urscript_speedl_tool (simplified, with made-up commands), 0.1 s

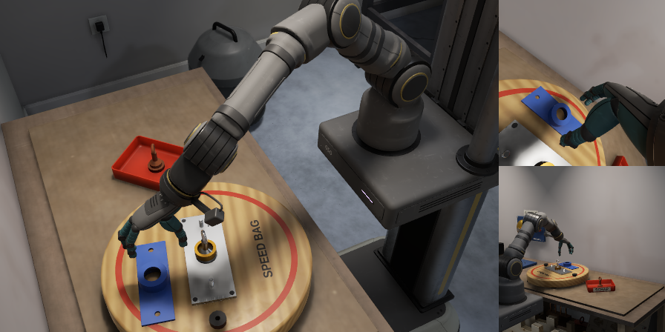R -169 735 560, 1 100 1, -98 1 -18, 70, tips 12 -2 104, 18 80 105, 3 80 105. Base. Camera 1752, -2 70 71, 100 2 0

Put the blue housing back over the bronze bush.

speedl(in_tool([-0.001, 0.009, 0.004, 0.00, 0.00, 0.00]), a=5)
rq_move(34)
set_thumb([0.000, 0.000, 0.000])
set_index([0.000, 0.000, 0.000])
set_middle([0.000, 0.000, 0.000])
set_base([0.000, 0.000, 0.00])
